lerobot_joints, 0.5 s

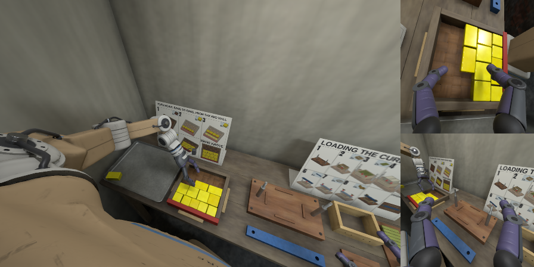R joints -17 31 23 102 -63 21 110, 360 -275 259, 63 77 -14, 77 -63 -1, 126, tips 0 -74 146, 0 74 147. L joints 43 39 -57 53 -71 14 114, 367 258 79, -5 -65 -76, -89 -32 33, 77, tips 0 47 146, 0 -47 147. Torso joints 678. Base. Head 33 45. Camera 83 43 730, 59 39 -71, 55 -84 0
{"right_j1.pos": -17.1, "right_j2.pos": 30.5, "right_j3.pos": 23.0, "right_j4.pos": 102.2, "right_j5.pos": -63.0, "right_j6.pos": 20.9, "right_j7.pos": 110.4, "right_grip.pos": 100, "right_thumb_x.pos": 0.0, "right_thumb_y.pos": -74.4, "right_thumb_z.pos": 146.1, "right_index_x.pos": 0.0, "right_index_y.pos": 73.6, "right_index_z.pos": 146.7, "left_j1.pos": 43.0, "left_j2.pos": 38.8, "left_j3.pos": -56.6, "left_j4.pos": 52.6, "left_j5.pos": -70.9, "left_j6.pos": 13.5, "left_j7.pos": 114.3, "left_grip.pos": 61, "left_thumb_x.pos": 0.0, "left_thumb_y.pos": 46.6, "left_thumb_z.pos": 146.1, "left_index_x.pos": 0.0, "left_index_y.pos": -46.9, "left_index_z.pos": 146.9, "t1.pos": 677.9, "forward.pos": 0.0, "left.pos": 0.0, "turn_left.pos": 0.0, "pan.pos": 33.0, "tilt.pos": 44.9}

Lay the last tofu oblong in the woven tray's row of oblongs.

{"right_j1.pos": -17.0, "right_j2.pos": 30.5, "right_j3.pos": 23.0, "right_j4.pos": 102.1, "right_j5.pos": -63.0, "right_j6.pos": 20.9, "right_j7.pos": 110.5, "right_grip.pos": 100, "right_thumb_x.pos": 0.0, "right_thumb_y.pos": -74.4, "right_thumb_z.pos": 146.1, "right_index_x.pos": 0.0, "right_index_y.pos": 73.6, "right_index_z.pos": 146.8, "left_j1.pos": 25.7, "left_j2.pos": 53.5, "left_j3.pos": -39.7, "left_j4.pos": 64.6, "left_j5.pos": -60.9, "left_j6.pos": 15.4, "left_j7.pos": 123.3, "left_grip.pos": 63, "left_thumb_x.pos": 0.0, "left_thumb_y.pos": 48.1, "left_thumb_z.pos": 146.0, "left_index_x.pos": 0.0, "left_index_y.pos": -47.4, "left_index_z.pos": 146.9, "t1.pos": 677.9, "forward.pos": 0.0, "left.pos": 0.0, "turn_left.pos": 0.0, "pan.pos": 33.0, "tilt.pos": 44.9}
